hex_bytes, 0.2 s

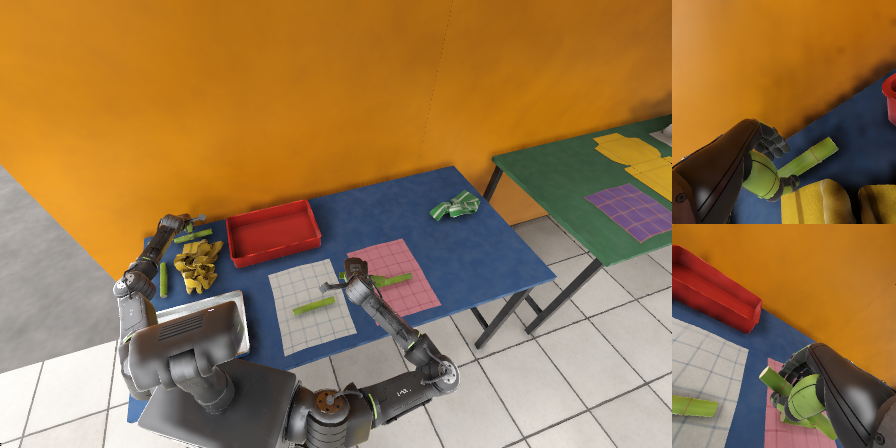R 33 959 614, -2 97 26, -3 -26 97, 20, tips 18 31 124, 20 66 125, 4 65 125, -12 63 122, -28 62 109. L -654 1066 919, -3 100 9, 35 9 -93, 35, tips 15 -21 125, 21 -72 126, 4 -72 126, -12 -72 122, -28 -74 109. Base. Camera 1909, -1 74 67, 100 2 0

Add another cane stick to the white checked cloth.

800800800800800800F1A80080080080080080080080080080080080080080080080080080A800800800A25800800800800800800800800800800800800800800800800800800
